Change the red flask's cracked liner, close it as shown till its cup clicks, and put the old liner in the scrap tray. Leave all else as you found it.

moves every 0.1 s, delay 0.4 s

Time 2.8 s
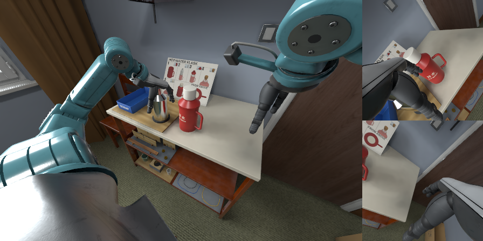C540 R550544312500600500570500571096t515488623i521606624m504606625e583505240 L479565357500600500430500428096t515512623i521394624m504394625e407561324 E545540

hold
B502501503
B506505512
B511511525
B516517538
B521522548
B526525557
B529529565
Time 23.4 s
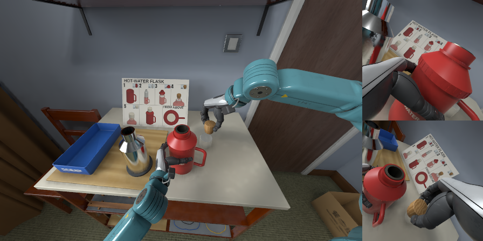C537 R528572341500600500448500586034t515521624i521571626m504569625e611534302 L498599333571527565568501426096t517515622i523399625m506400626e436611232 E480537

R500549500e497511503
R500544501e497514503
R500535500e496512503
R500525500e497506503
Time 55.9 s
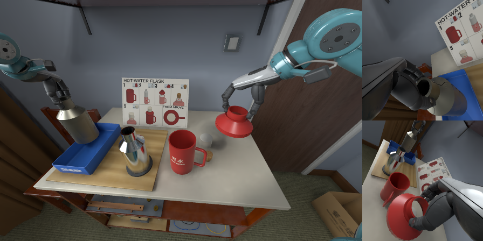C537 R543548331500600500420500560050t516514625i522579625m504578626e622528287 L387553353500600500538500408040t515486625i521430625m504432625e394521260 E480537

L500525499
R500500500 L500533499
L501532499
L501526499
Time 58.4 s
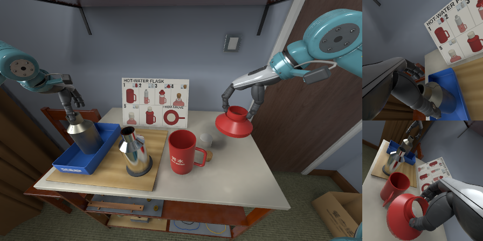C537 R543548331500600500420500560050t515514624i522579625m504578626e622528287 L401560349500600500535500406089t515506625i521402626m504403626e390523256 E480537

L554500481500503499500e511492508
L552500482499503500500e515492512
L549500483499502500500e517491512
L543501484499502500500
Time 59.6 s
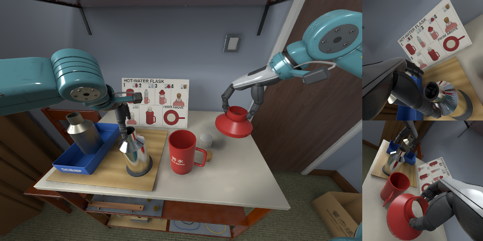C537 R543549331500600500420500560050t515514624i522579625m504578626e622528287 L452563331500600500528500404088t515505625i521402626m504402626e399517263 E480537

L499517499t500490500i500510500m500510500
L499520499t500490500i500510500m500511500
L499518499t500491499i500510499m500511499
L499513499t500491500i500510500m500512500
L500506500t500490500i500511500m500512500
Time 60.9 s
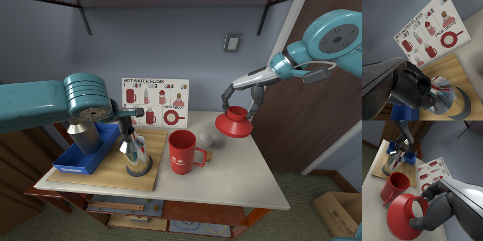C537 R543549331500600500420500560050t515514624i522579625m504578626e622528287 L451573331500600500528500404041t515484625i521427626m504429626e398522264 E480537

L501474500500501500500t503469491i499523493m500513496e503484497
L502466500i499523494
L506459500
L512454501500501500500
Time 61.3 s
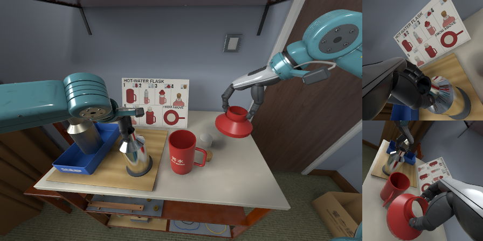C537 R543549331500600500420500560050t516514624i521579625m504578626e622528287 L451572331500600500528500404039t515482624i521427625m504429625e398522264 E480537

L519451501500502500500
L526451501
L531453501500502500500e531474505
L536457502e536475505
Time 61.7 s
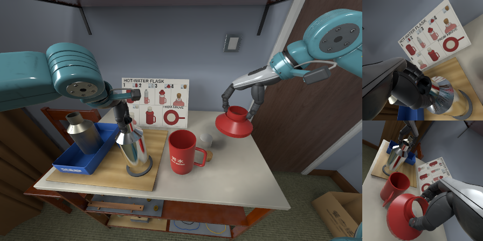C537 R543548331500600500420500560050t516514624i521579625m504578626e622528287 L452559331500600500527500404038t515482624i521427625m504430625e400515263 E480537

L541464503501502500500e540480507
L547472503e544485508
L551483503500502500500e547488507
L553492502500502500500t502468491m501511497e549487503
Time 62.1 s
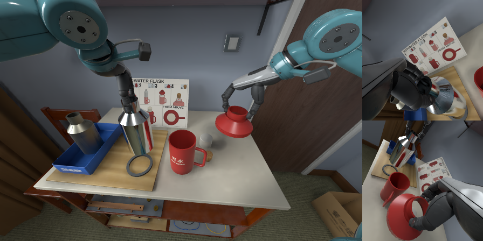C537 R543548331500600500420500560050t516514624i521579625m504578626e622528287 L462539331500600499525499403038t515482624i521427626m504430625e410505265 E480537

L547497502e545490501
L538499502501501500500e536496501
L526503502
L516506501501501500500
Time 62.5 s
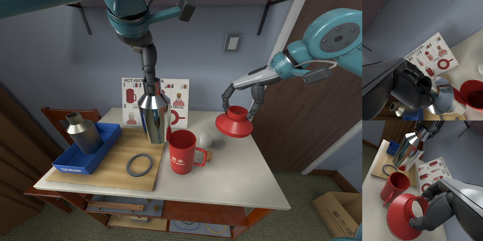C537 R543548331500600500420500560050t516514624i521579625m504578626e622528287 L484527333500600499522499402038t516482624i521427626m504430625e434497268 E480537

L508505501
Rt501533492 L503502500
hold
hold
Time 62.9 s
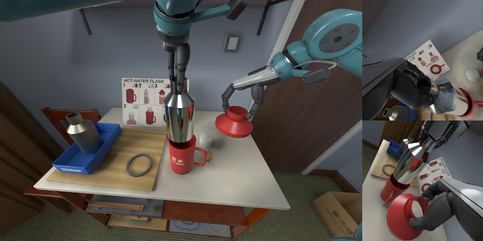C537 R543548331500600500420500560050t516514624i521579625m504578626e622528287 L499528334500600500521500402038t515482625i521427626m504430626e445497269 E480537

hold
L499501500
L498503499
L498506499
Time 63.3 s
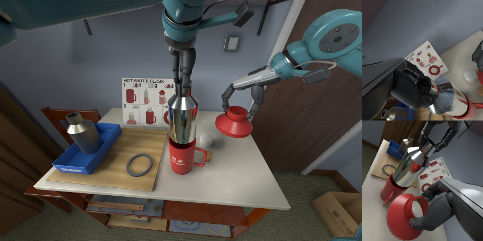C537 R543548331500600500420500560050t515514624i521579625m504578626e622528287 L500529334500600500520500402038t515482625i521427626m504430626e446497269 E480537

L499508500t501468490
L500511500
L500513500
L500516500
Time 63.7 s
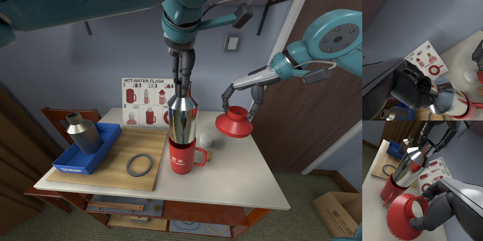C537 R543548331500600500420500560050t515514624i521579625m504578626e622528287 L500530334500600500520500402038t515482625i521427626m504430626e444498270 E480537

L500519500
L501529500e495509505
L500538500e494512507
L500544500499500500500
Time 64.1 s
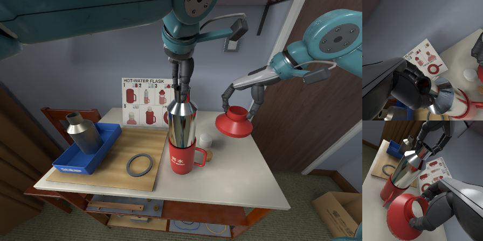C537 R543548331500600500420500560050t515514624i521579625m504578626e622528287 L500535334500600500520500402038t514482624i521427626m504430626e443499271 E480537

L500545500e492526512
L500544500e494532514
L500539500e494532513
L500531500e497526509
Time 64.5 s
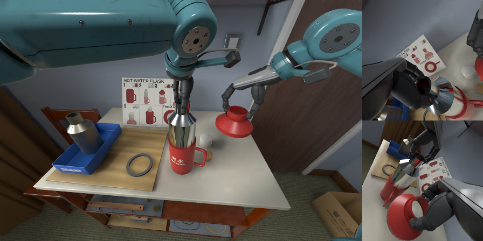C537 R543548331500600500420500560050t515514624i521579625m504578626e622528287 L500549334500600500520500402038t514482624i521427626m504430626e440505274 E480537

L500522500e496522506
L500514500e498515504
L500507500e500511503
hold
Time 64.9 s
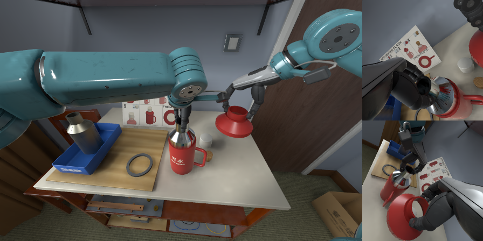C537 R543548331500600500420500560050t515514624i521579625m504578626e622528287 L500565334500600499520500402038t514482624i521427626m504430626e438515278 E480537

L500500500
hold
Lt504468491
hold
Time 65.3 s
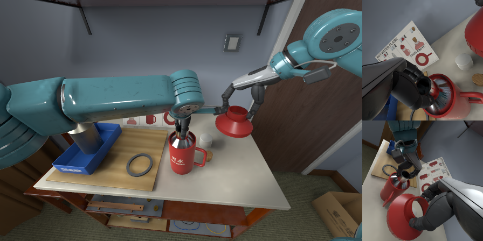C537 R543548331500600500420500560050t515514624i521579625m504578626e622528287 L500572334500600500520500402038t514482624i521428626m504430626e437522280 E480537

L500501500t502483497i500511498m500506498
Lt499500500i500501500m500500501
Lt499501500i500499500m500499500
Lt500501500i500498500m500498500
Lt500501500i500497500m500497500
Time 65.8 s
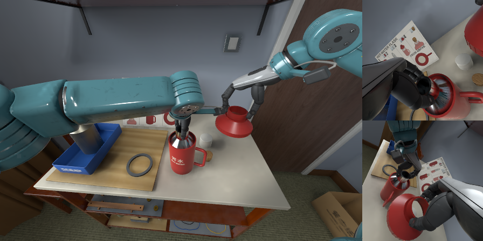C537 R543548331500600500420500560050t515514624i521579625m504578626e622528287 L500573334500600500520500402038t514482624i521428626m504430626e437523280 E480537

Lt500501500i500497500m500497500
L500500499501499499500t500506500i500493500m500491500
L499499499502498496500t501512499i500488499m500486499
L498498499503498493500t501514500i500484500m500483500
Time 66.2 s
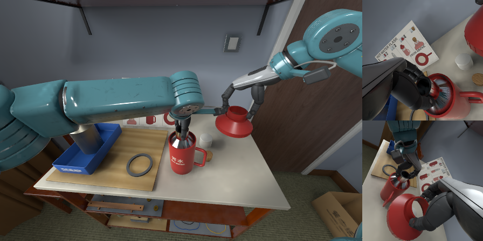C537 R543548331500600500420500560050t515514624i521579625m504578626e622528287 L500573334500600499520500402044t514485624i521425626m504427626e437523280 E480537

L498498499505497490500t501516500i500483500m500482500
L498498498506495488500t501515500i500482500m501482500
L497497497507494486500t500516497i500483497m501482498
L496497497508494485500t500516493i500483493m500483494
L496498498508494484500t500516492i500486492m500484492
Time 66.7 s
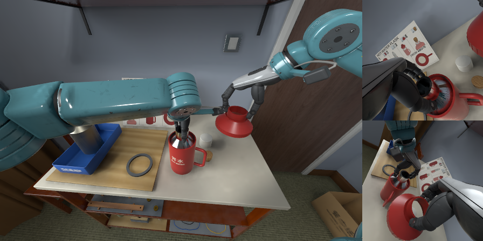C537 R543548331500600500420500560050t515514624i521579625m504578626e622528287 L499572334505600502522501403066t515495624i521414625m504414626e434524280 E480537

L497499498507494484500t498517490i500486490m500486491e480510496
L498499498507494485500t499512493i500488492m500488492
L498500497508494485500t500507495
L497500497508494485500t501502498
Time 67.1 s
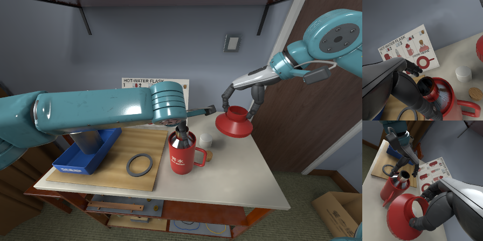C537 R543548331500600500420500560050t515514624i521579625m504578626e622528287 L499571333523596514531506405096t515514622i521392623m504392624e426527279 E480537

L497500498508494484500i500499499
L498501498508494484500
L499502498507494485500e491519496
L499502498507494485500
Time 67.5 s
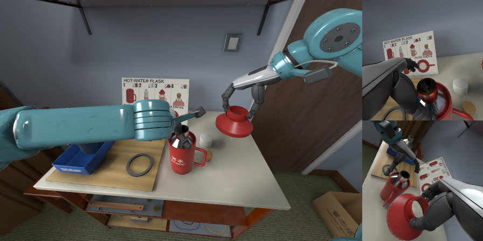C537 R543548331500600500420500560050t515514624i521579625m504578626e622528287 L499570333544585529542509410096t515531612i521376613m504376614e416534277 E480537

L498506499508494485500
L497516498508493485500
L498528499508494485500e498555488
L500540500508494484500e502575479
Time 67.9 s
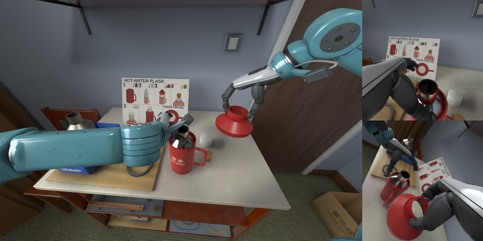C537 R543548331500600500420500560050t515514624i521579625m504578626e622528287 L499570332557571541550509414096t515531612i521376612m504376613e413541276 E480537

L500546500507494485500e507580470
L500545500507494486500e511572464
L501538500506495489500e512557465
L501529499505497492500e512542470
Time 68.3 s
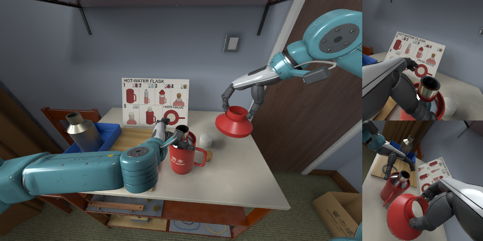C537 R543548331500600500420500560050t515514624i521579625m504578626e622528287 L498576332566552553559506420096t515531612i521376612m504376613e411556273 E480537

L500518500503498494500e509526479
L500509500
L500502500
hold
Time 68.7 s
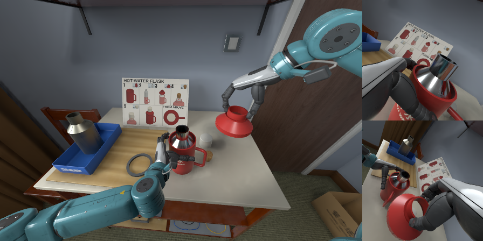C537 R543548331500600500420500560050t515514624i521579625m504578626e622528287 L498594333570532563567501425096t515531612i521376612m504376613e416589257 E480537

hold
R494500501500502500500 L501500501t500494503i500506504m500505504
R488500501500504500500 L502500503t500490507i500511508m500511508e505505498
R480500502500507500500 Lt500489507i500512508m500511508
